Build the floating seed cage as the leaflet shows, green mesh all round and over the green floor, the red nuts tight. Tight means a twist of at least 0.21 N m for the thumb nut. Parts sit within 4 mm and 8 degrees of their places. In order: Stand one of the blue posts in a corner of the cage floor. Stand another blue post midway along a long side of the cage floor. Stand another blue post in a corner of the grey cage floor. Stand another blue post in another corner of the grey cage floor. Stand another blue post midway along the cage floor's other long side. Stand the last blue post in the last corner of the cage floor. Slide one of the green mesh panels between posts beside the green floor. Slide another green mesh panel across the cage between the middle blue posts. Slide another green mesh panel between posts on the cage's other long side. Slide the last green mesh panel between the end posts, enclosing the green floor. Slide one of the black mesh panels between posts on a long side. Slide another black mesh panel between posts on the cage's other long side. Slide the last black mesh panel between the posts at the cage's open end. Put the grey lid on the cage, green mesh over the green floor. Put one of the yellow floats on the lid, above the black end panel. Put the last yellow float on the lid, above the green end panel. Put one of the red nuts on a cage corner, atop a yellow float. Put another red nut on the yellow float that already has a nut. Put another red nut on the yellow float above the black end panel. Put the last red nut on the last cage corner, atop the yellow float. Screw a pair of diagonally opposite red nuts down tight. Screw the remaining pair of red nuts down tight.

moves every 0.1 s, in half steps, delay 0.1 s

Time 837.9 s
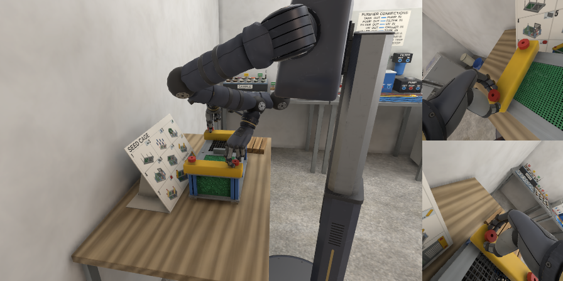C524 R494618558500600500487500599032t516523625i524569626m506571626r490542556l478542551e577580543 L517618466500600501563500578033t513479624i524432626m506431626r490458556l478459551e475540445

R500498500500394500500t499499500m500501500r500498507l500499506 L500500500500418500500t501499500r500501505l500501504
R499498498498394501500r500499505l501499504e562440585 L499500498500418500500t501499500m500499500r500500503l500500502
R500500496498394501500r500499504l501499504 L499500498502420499500m500501500r500500502l500500502
R501498497498396501500t500501500r500500502 L500500500502422499500r500500502
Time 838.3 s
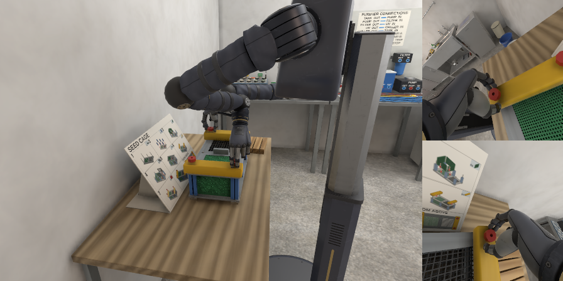C524 R494619558501600500420501560038t515520625i524573626m506573626r490540564l478540557e592570561 L517618466499600500505500600038t514480624i524427626m506425625r490459562l478460556e474545436

R502498499498404501500 L500500500502426499500r500500502l500500502
R500498500498414501500e490426559 L499500498500434500500r500500502
R498498501498420501500e476428553 L497500499500440500500r500500502l500500502
R499500503498424501500e466434543 L499500498502442499500r500500502
